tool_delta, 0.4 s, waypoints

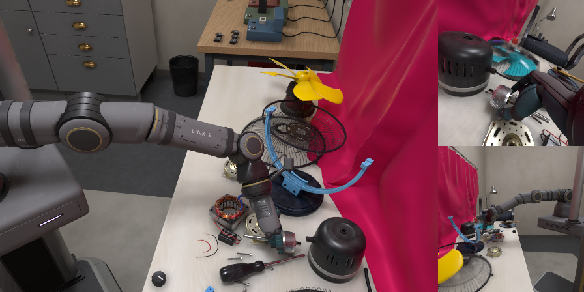R 135 608 427, 39 92 -6, -6 -4 -100, 24, tips 12 12 104, 12 61 105, 5 37 54. Camera 642, 0 63 78, 100 0 0

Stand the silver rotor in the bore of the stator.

R514497451489485465485t502529492i505473490m500501498
